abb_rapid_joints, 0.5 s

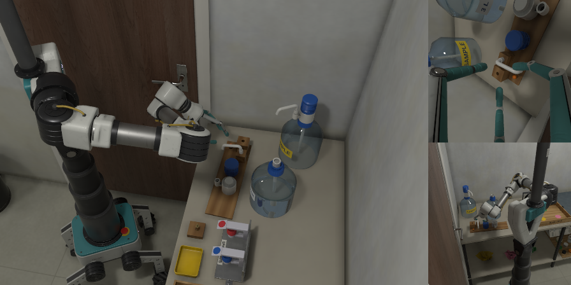R joints 82 25 -120 120 32 -89 -26, 562 -54 176, 60 -20 -77, -52 64 -57, 56, tips 0 -34 199, 30 18 199, -30 17 200. Torso joints 464. Base. Camera 191 -1153 1531, 19 61 -77, 95 -31 -1
MoveAbsJ [81.6,24.9,-119.6,120.1,31.8,-89.5,-25.6], vmax, fine, tool0;
g_MoveTo 55.9;
Set_thumb [0.0,-33.9,199.4];
Set_index [29.8,17.6,199.3];
Set_middle [-30.0,16.9,199.6];
Set_torso [463.8];
Set_base [0.0,0.0,0.0];

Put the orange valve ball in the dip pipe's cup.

MoveAbsJ [69.1,6.9,-130.6,97.3,17.7,-92.2,-37.7], vmax, fine, tool0;
g_MoveTo 56.1;
Set_thumb [0.0,-33.4,199.3];
Set_index [30.0,17.6,199.3];
Set_middle [-30.3,17.7,199.4];
Set_base [0.2,-0.1,0.0];
